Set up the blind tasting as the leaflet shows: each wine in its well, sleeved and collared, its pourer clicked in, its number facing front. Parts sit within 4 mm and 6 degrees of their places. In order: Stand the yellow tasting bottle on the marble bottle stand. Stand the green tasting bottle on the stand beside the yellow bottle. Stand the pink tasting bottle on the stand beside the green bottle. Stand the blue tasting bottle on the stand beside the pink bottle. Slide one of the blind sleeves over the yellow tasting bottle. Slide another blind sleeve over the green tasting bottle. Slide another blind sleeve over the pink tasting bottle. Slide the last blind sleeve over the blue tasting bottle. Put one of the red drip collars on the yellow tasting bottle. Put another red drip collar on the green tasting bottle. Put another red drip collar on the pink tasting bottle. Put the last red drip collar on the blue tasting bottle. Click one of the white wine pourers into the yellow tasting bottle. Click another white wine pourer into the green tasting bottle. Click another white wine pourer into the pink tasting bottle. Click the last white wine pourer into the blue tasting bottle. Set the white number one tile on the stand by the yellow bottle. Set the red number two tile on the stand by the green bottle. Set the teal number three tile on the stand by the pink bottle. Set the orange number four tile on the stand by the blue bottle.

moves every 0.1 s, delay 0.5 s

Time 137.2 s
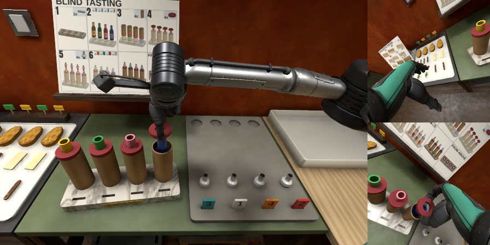C539 R488577342500600499487501599051t515512624i524579625m506579625r490542556l478542551e578536318 L380575288500600500536500407096t515512623i521394624m504394625r487393622l472396602e383533179 E478533

R501511501
R500514500
R500519499
R500521500
R500518500
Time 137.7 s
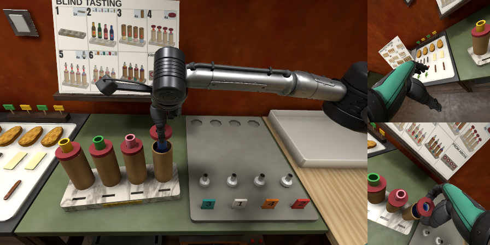C539 R489579342499600500487500599051t515512624i524579625m506579625r490542556l478542551e579537318 L380575288500600500536500407096t515512623i521394624m504394625r487393622l472396602e383533179 E478533

R500511500
hold
hold
hold
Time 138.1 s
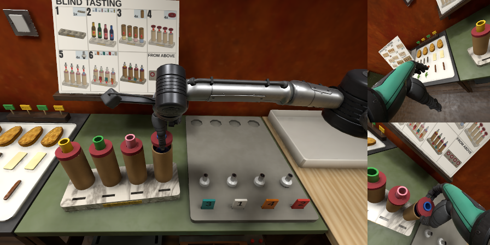C539 R489586343499600500487500599051t515512624i524579625m506579625r490542556l478542551e579540317 L380575288500600500536500407096t515512623i521394624m504394625r487393622l472396602e383533179 E478533

Rt500514498i500493499m500494499
R500501500t500505500i500498500m500498500
Rt500499500i500501500m500501500
R500498500t500499500i500501500
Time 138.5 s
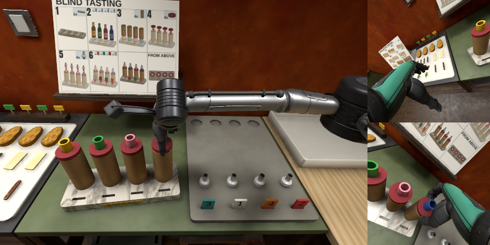C539 R489590343499600500487499599051t515512624i524579625m506579625r490542556l478542551e579542317 L380575288500600500536500407096t515512623i521394624m504394625r487393622l472396602e383533179 E478533

R500485500t500499500i500502500m500502500e499491501
R500471500t500498500i500503500m500502500e500485501
R500464499t500495500i500506500m500506500r500499502l500499501
R500466499t500492500i500510500m500510500r500497503l501498504
R500479500r500498506l500499503
Rr500499504l501498505
Rr500500503l500499503
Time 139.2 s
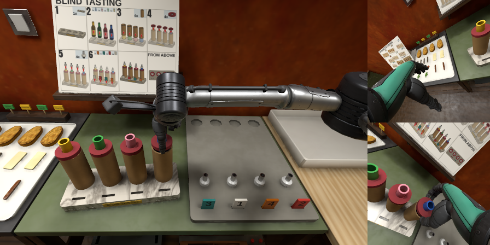C540 R489586343499600500487499599056t515510624i524581625m506581625r490542556l478542551e579540317 L380575288500600500536500407096t515512623i521394624m504394625r487393622l472396602e383533179 E478533

R500500500r500501504l500500503
Rl500500502
Rt500501500r500500503 B495504500
Rl500500501 B487510500
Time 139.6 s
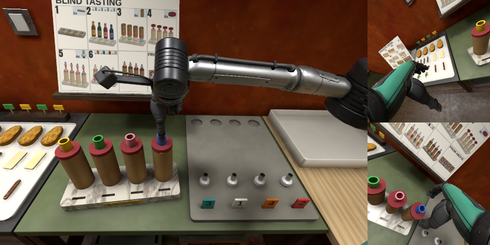C539 R489575343499600500487499599073t515502624i524590625m506590625r490540560l478541554e579535318 L380574288500600500536500407096t515512623i521394624m504394625r487393622l472396602e383533179 E478533

Rr500500501l500500501 B478516501
B471521501
Rl501499501 B466526501
B464528501
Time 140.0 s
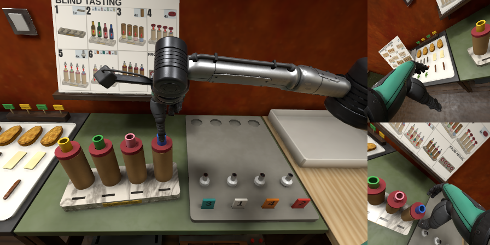C540 R489575342499600500487500599074t515501624i524591625m506591625r490541564l478540558e579535318 L380574288500600500536500407096t515512623i521394624m504394625r487393622l472396602e383533179 E478533

B463528501
B465526501
B470523501
B478517500
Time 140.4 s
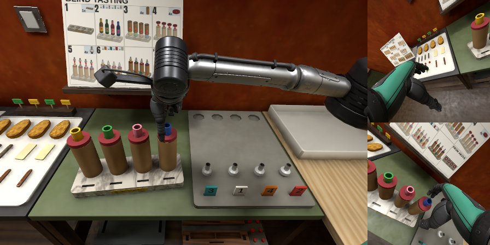C540 R489575342499600500487500599074t515502624i524591625m506591625r490540566l478540559e579535320 L380574288500600500536500407096t515512623i521394624m504394625r487393622l472396602e383533181 E478533

B486511500
hold
hold
hold
